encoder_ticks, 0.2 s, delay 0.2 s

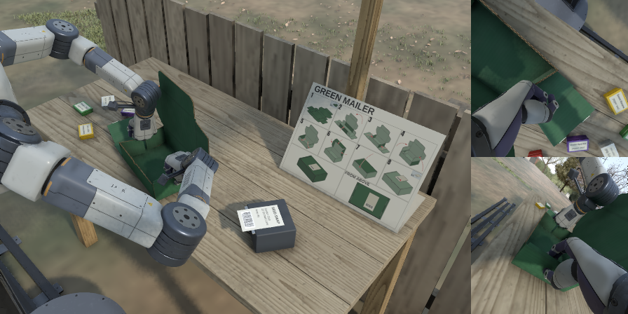R joints 49 43 -78 94 105 -39 -62, 469 -65 52, 2 26 -97, 7 96 26, 8, tips 15 39 122, 24 61 125, 8 61 124, -10 43 56, -22 42 51. L joints 74 30 -105 90 -112 88 144, 487 233 66, 12 84 -52, 20 50 84, 0, tips 35 -65 102, 20 -42 64, 6 -40 63, -10 -38 59, -21 -38 54. Torso joints 768. Base. Camera 28 -958 956, 46 61 -64, 80 -61 -1
2608,2541,1161,3115,3244,1603,1345,8,15,39,122,24,61,125,8,61,124,-10,43,56,-22,42,51,2892,2387,850,3075,769,3052,3682,0,35,-65,102,20,-42,64,6,-40,63,-10,-38,59,-21,-38,54,768,0,0,2048

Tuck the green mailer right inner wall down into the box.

2702,2494,1066,3121,3061,1555,1567,0,18,56,115,22,49,120,6,47,117,-10,42,57,-22,42,51,2882,2364,835,3036,768,3065,3673,0,34,-65,101,21,-42,64,6,-40,63,-9,-38,61,-22,-39,56,767,0,0,2048
